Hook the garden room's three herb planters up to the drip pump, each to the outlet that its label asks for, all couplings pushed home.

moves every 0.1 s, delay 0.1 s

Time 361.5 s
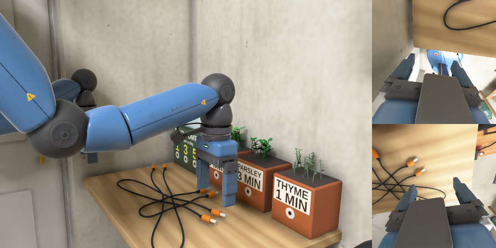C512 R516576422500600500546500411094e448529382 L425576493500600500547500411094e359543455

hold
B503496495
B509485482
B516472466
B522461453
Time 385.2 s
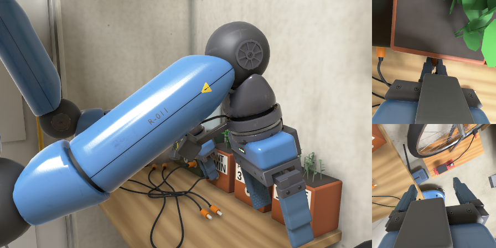C512 R532555354529595507524500403094e448538335 L520589487536591521551500414015e425537445

L512498507
L508498505
L504499502
L501499500502500497512
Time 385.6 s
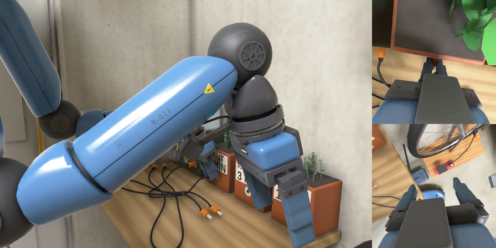C512 R533556355529595507524500403094e448539335 L520589487537590522551500414015e424537445

L500499500501500498500
hold
hold
L499500498
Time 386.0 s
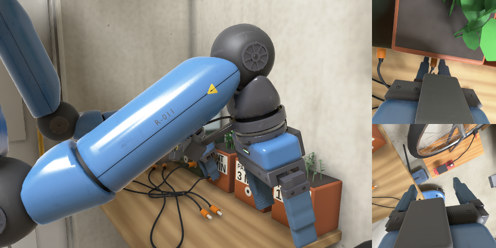C512 R533556355529595507524500403094e448538335 L520589487539589522551500414027e423538444

L497500497500500500500
L493501496499500501500
L489502494499500503500
L488503493498500503500
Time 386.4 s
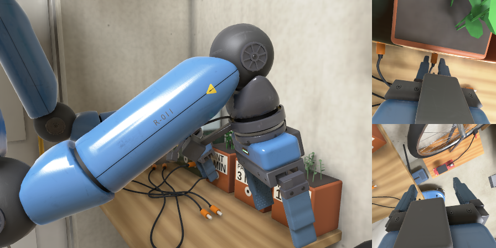C512 R533556355529595507524500403094e448538335 L518589486538590522551500414027e421538444

L490502493498500502500
L492501495499500502500
L495501497
hold
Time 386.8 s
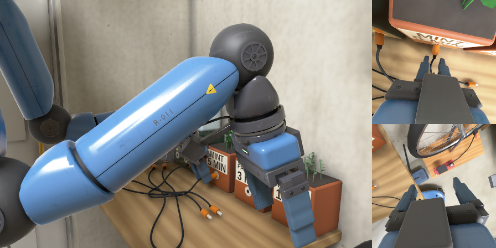C512 R533556355529595507524500403094e448538335 L514591483534592520551500414027e419539442

hold
L501499501500500500484
hold
L500500500
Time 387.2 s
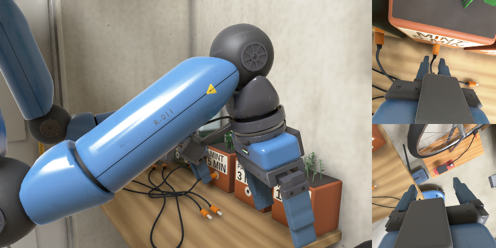C512 R533556355529595507524500403094e448538335 L514590483534592520551500414027e419539442

hold
hold
hold
hold
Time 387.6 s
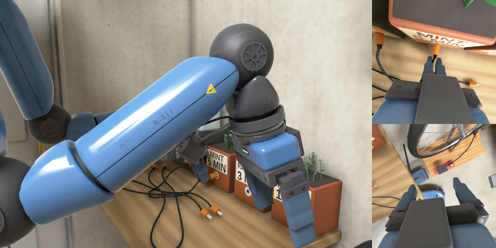C512 R533556355529595507524500403094e448538335 L513591483534592520551500414011e419539442

L502499501
L504499502
L507499504
L509499505
L511498506
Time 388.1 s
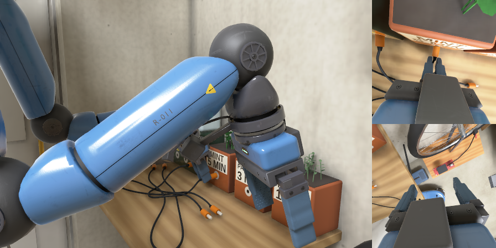C512 R533556355529595507524500403094e448538335 L515591484534592520551500414011e421538443

L515498508
L517498510
L518498511
L519498511
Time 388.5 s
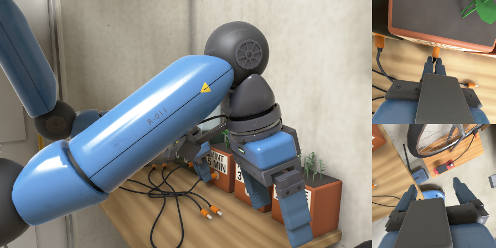C512 R531555354529595508524500403094e447538335 L515590484532593519551500414011e423537444

hold
hold
L517498510
L515499509
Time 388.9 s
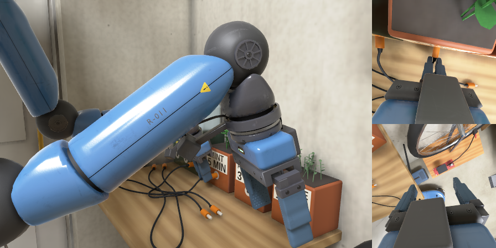C512 R532555354529595508524500403094e448538335 L515590484531593518551500414011e424537445

L512499507
L508499504
L503500501
L500500499
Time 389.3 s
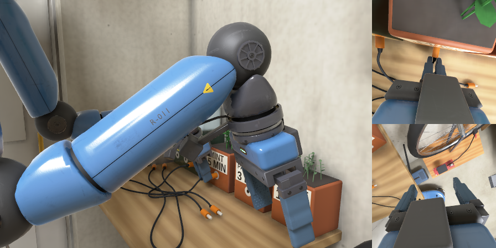C512 R532556354529595507524500403094e448539335 L515590484532593519551500414011e423538444

L498500498
L497500497
L498500498
hold
